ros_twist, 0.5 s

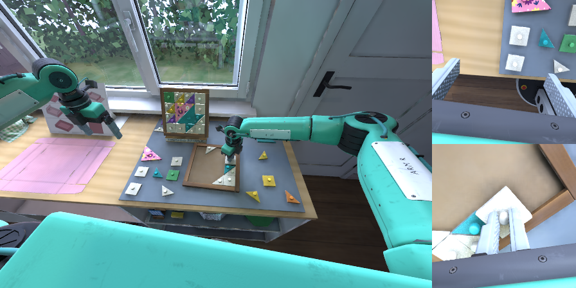R 563 6 809, 1 0 -100, 88 -48 1, 13. L 441 480 1029, 0 0 -100, 0 -100 0, 110. Base. Head 9 49. Camera 132 14 1402, 65 10 -75, 15 -99 0

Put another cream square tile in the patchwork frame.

right_twist: {linear: {x: -0.003, y: -0.002, z: -0.020}, angular: {x: 0.00, y: 0.00, z: 0.00}}
right_gripper: {position: 0.008}
left_twist: {linear: {x: 0.000, y: 0.000, z: 0.000}, angular: {x: 0.00, y: 0.00, z: 0.00}}
left_gripper: {position: 0.110}
cmd_vel: {linear: {x: 0.000, y: 0.000}, angular: {z: 0.000}}
head: {pan: 0.00, tilt: 0.00}
